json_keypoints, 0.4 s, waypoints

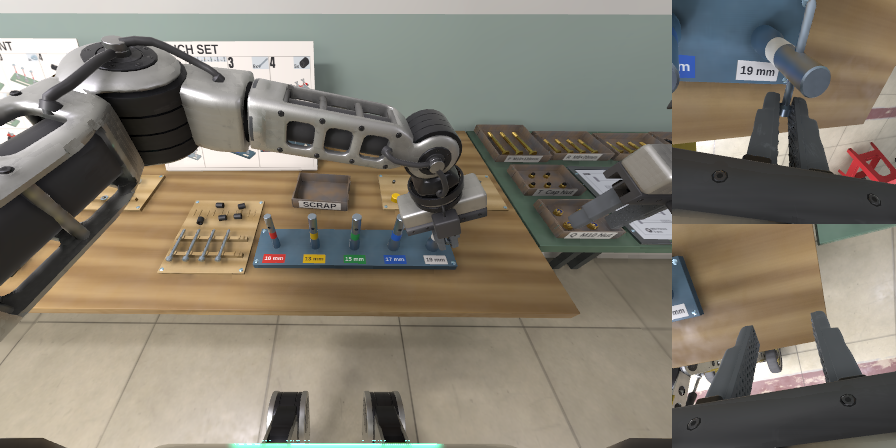R 347 -378 166, 21 0 -98, -1 -100 0, 44. L 369 -194 83, 0 -43 -90, 0 -90 43, 9. Base. Head 0 50. Camera 117 0 429, 64 0 -77, 0 -100 0
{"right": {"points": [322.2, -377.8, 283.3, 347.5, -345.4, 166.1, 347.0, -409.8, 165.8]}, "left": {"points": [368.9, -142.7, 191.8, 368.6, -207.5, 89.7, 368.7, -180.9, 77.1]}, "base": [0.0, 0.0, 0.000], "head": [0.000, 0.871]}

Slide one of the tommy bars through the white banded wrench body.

{"left": {"points": [369.4, -142.8, 191.8, 369.3, -215.2, 93.3, 369.5, -173.3, 73.4]}}
